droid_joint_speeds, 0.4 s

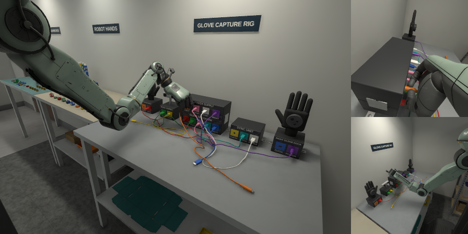R joints -8 33 88 -44 -106 95, 727 -59 112, 38 -6 -92, -14 -99 0, 0, tips 18 43 128, 24 66 132, 8 54 76, -13 52 67. Torso joints 554. Base. Camera -70 -559 467, 74 53 -40, 59 -81 1

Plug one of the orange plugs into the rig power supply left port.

[0.00, -0.04, 0.08, -0.01, -0.03, -0.02, 0.99, -0.001, -0.014, 0.002, -0.003, 0.015, 0.004, 0.000, 0.000, 0.000, 0.000, 0.000, 0.000, 0.000, 0.001, 0.000, -0.001]
